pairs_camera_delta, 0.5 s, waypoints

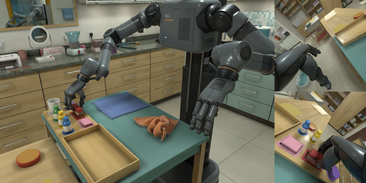R -306 78 1044, 2 92 39, -80 24 -54, 23, tips 17 24 123, 25 63 125, 6 63 125, -13 42 57. L 215 89 651, 1 92 39, 71 -29 64, 96, tips 17 13 122, 29 -106 123, 6 -107 125, -18 -107 121. Base. Camera 544, -2 -92 -39

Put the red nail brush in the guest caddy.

R: position x=+0 y=+10 z=+0 rotation rx=+1.4 ry=+0.2 rz=+0.9 grip=-15 thumb thumb_x=+1 thumb_y=+16 thumb_z=-4 index index_x=-1 index_y=-9 index_z=-3 middle middle_x=+0 middle_y=-8 middle_z=-3 ring ring_x=+0 ring_y=+0 ring_z=+0 | L: position x=+0 y=+0 z=+0
